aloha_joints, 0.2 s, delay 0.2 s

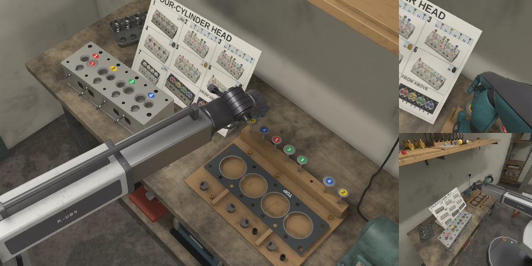R joints -6 87 201 20 -52 -13, 820 153 130, -5 21 -98, 96 26 1, 22, tips 16 19 106, 17 76 105, 7 36 86, -8 31 78, -18 32 71. Torso joints 708. Base. Camera 266 -555 1274, 29 51 -81, 87 -50 0
[-0.098, 1.518, 0.201, 0.351, -0.916, -0.225, 0.24, 0.016, 0.019, 0.106, 0.017, 0.076, 0.105, 0.007, 0.036, 0.086, -0.008, 0.031, 0.078, -0.018, 0.032, 0.071, 0.708, 0.000, 0.000, 0.000]

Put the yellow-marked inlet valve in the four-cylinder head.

[-0.063, 1.508, 0.217, 0.360, -0.913, -0.261, 0.24, 0.016, 0.019, 0.106, 0.017, 0.076, 0.105, 0.007, 0.036, 0.086, -0.008, 0.031, 0.077, -0.017, 0.032, 0.071, 0.708, 0.000, 0.000, 0.000]
